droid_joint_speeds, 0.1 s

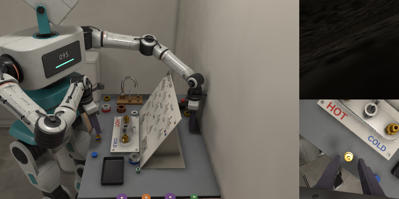R joints 73 12 -96 129 62 -86 57, 247 35 76, 9 17 -98, 87 -50 0, 43. L joints 85 33 -111 48 -78 67 -150, 610 347 22, 5 1 -100, 27 -96 0, 44. Torso joints 387. Base. Camera 894 -699 840, -38 75 -53, 88 47 3

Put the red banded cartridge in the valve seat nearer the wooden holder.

[0.00, 0.00, 0.00, 0.00, 0.00, 0.00, 0.00, 0.66, -0.01, -0.01, 0.01, -0.03, 0.01, 0.00, -0.02, 0.85, 0.000, 0.000, 0.000, 0.00]
